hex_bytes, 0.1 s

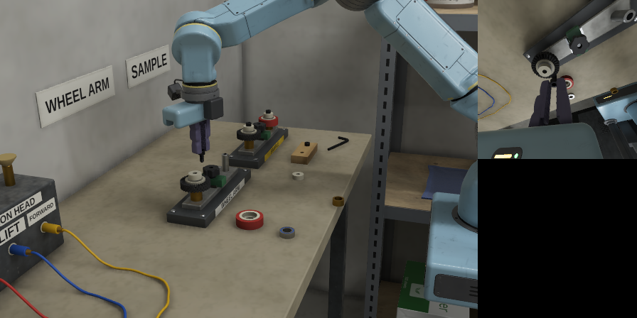R -77 351 992, 0 100 0, 66 0 75, 10. Camera 1337, -1 36 93, 100 3 0

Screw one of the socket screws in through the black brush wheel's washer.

7FB7B88257FA7F57AAFFF
